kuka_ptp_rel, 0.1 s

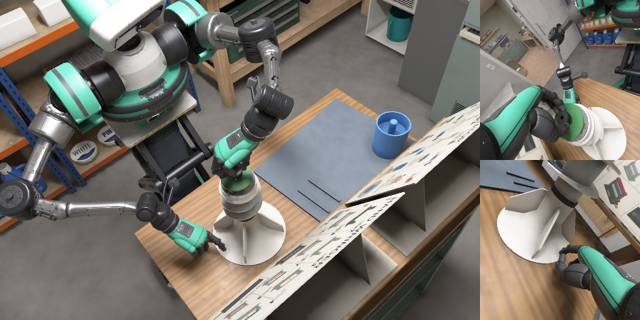R joints 62 63 -76 117 -131 48 -147, 476 -156 881, 3 1 -100, 87 48 3, 0, tips 33 78 94, 28 109 122, 5 41 64, -10 38 59, -22 38 55. L joints 111 11 -89 49 135 -92 -70, 521 -20 1176, 0 0 -100, 41 91 0, 23, tips 16 -27 124, 24 -63 125, 6 -66 125, -10 -43 56, -22 -42 51. Torso joints 284. Base. Camera 1040 -304 1964, -53 31 -79, 63 77 -12

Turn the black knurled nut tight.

R: PTP_REL {A1 0.01, A2 -0.01, A3 0.01, A4 0.05, A5 -0.05, A6 0.06, A7 0.05}
L: PTP_REL {A1 -0.14, A2 -0.80, A3 0.22, A4 -1.36, A5 0.03, A6 -1.34, A7 -1.54}
L: GRIP(23.2)
L: SET_thumb({thumb_x 0.1, thumb_y 2.1, thumb_z 0.5})
L: SET_index({index_x 0.0, index_y -1.3, index_z 0.4})
L: SET_middle({middle_x 0.0, middle_y -1.0, middle_z 0.5})
